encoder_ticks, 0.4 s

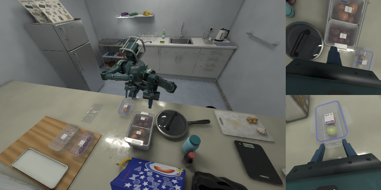R joints 98 -8 -86 112 -127 93 94, 352 166 919, 64 30 -71, 42 -91 0, 57. L joints 114 70 -72 85 84 -115 -148, 441 482 1077, 30 10 -95, 33 -94 1, 0. Torso joints 246. Base. Camera 830 733 1640, -56 -45 -69, -60 80 -4
3163,1957,1068,3319,607,3109,3118,57,3348,2849,1223,3019,3008,735,359,0,246,0,0,2048

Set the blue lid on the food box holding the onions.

3163,1957,1067,3319,607,3109,3118,71,3348,2849,1223,3019,3008,735,359,1,246,0,0,2048
